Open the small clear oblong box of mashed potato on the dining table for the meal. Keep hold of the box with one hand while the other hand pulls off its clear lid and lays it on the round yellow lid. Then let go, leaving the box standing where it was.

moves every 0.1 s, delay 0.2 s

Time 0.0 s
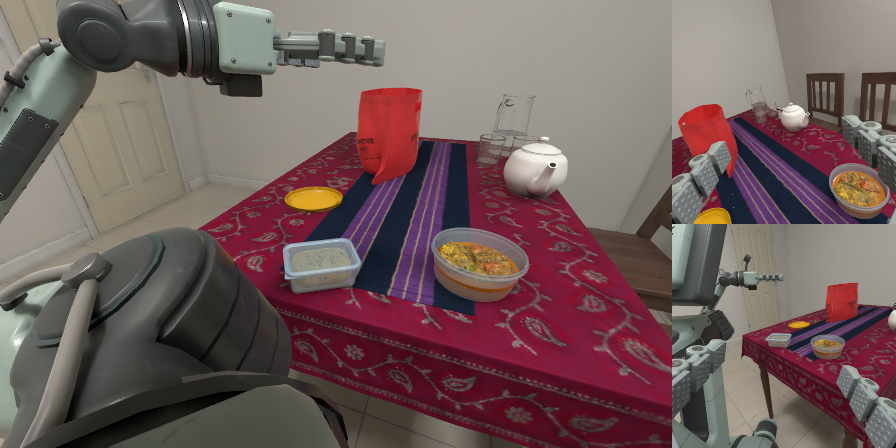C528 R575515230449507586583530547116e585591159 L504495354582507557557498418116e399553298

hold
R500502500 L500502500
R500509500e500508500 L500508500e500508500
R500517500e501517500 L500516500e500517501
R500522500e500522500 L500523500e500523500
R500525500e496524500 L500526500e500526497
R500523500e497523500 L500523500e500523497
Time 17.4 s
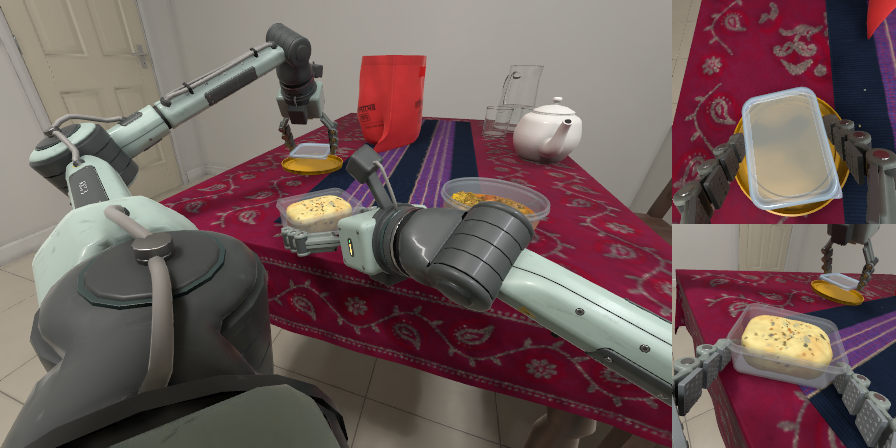C528 R498548343453534581586500550107e588547238 L487543426509582557599500484086e421526341

L500508500500500500510
L500505500500500500509
hold
hold
hold
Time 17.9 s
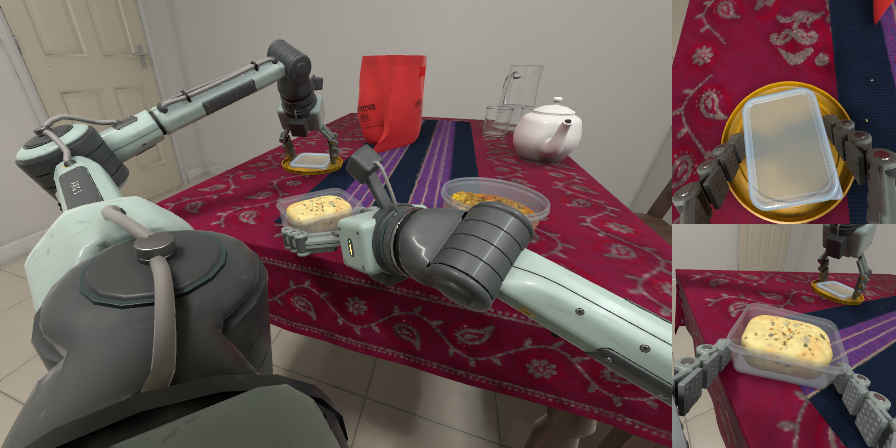C528 R497548343453534581586500550107e588547238 L487547426509582557599500484093e420526339

hold
hold
hold
R500500500500500500510 L500493498500500500503
L500486496500500500508
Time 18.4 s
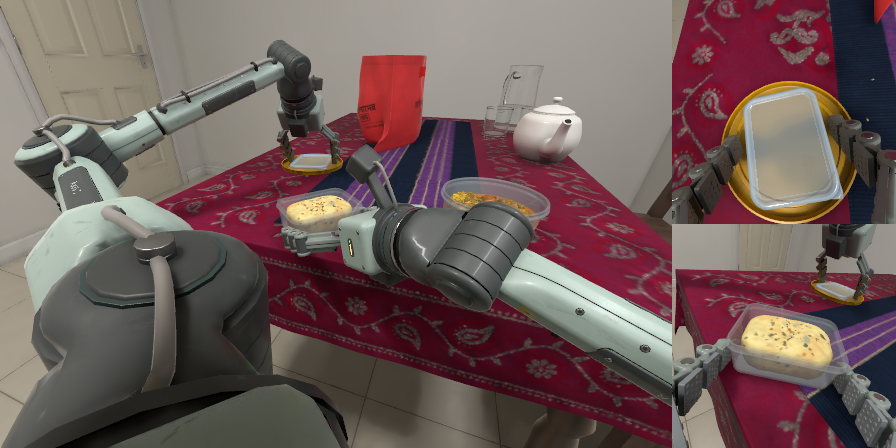C528 R498548343453534581586500550107e588547238 L487547426509582557599500484095e420526339

L499483494
R501500499 L499480493500500500511
R505498491 L498476491
R510495482 L498474488500500501504
R513490476499500500500 L498471485e506501505
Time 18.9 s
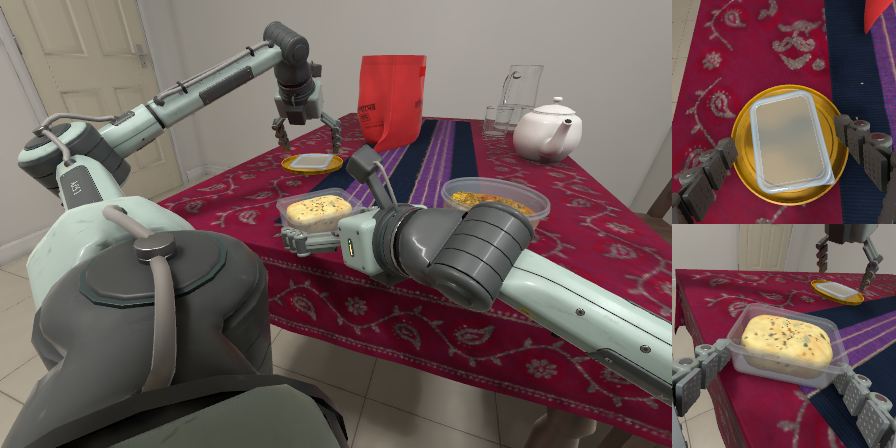C528 R498548342453534581586500550115e589547236 L487538423510582557599499484108e421525340

R516486474497500499500 L498471484500500500503e508503507
R517478472493500496500 L498473485e506501505
R518472470490499494500 L497476487e505498504
R517471470489499494500 L498483491e505499504
R516472472490500494500 L500488494e504498503
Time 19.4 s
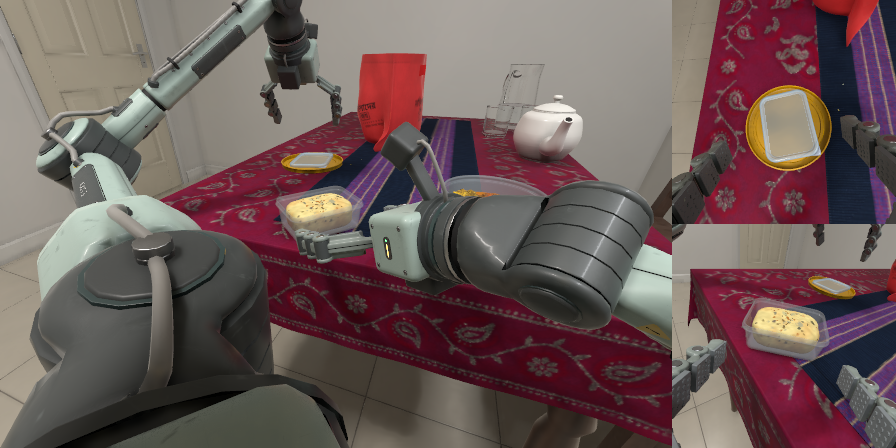C528 R506539328454541579586500550116e598534227 L485522415509582557599500484114e424525343

R512477478492500495500 L500494497e502496501
R508484485494500496500
R505492493
hold
R500500500
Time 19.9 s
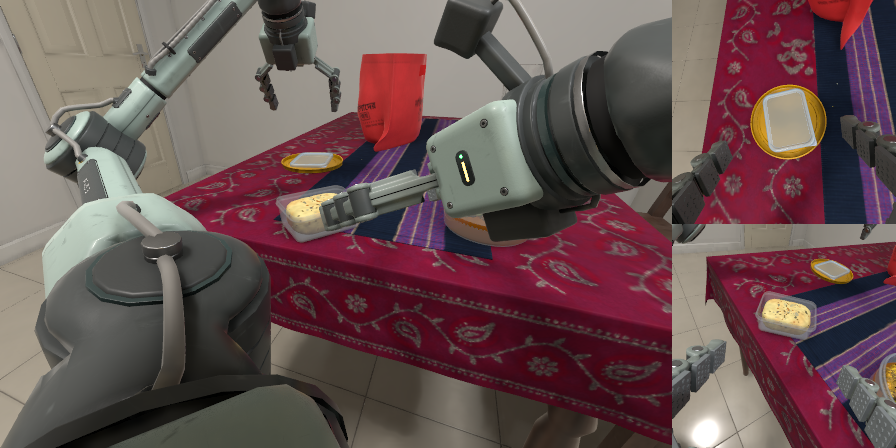C528 R513527316459556571586500550116e601520221 L485517413509582557599500484114e425523344

hold
hold
hold
hold
hold
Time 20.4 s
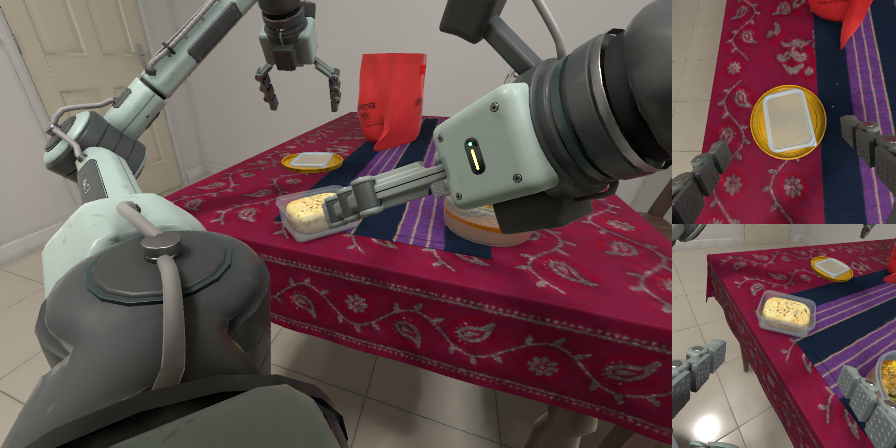C528 R513527316459557571586500550116e601520221 L485517413509582557599500484114e425523344

hold
hold
hold
hold
hold
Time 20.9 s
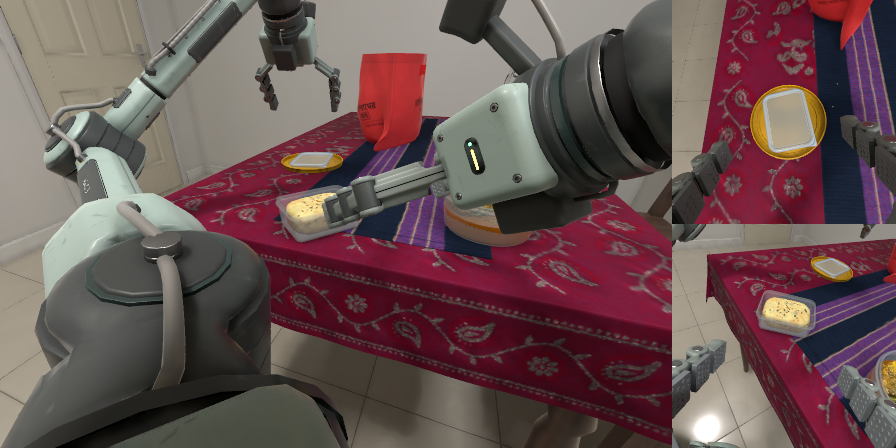C528 R513527316459557571586500550116e601520221 L485517413509582557599500484114e425523344

done
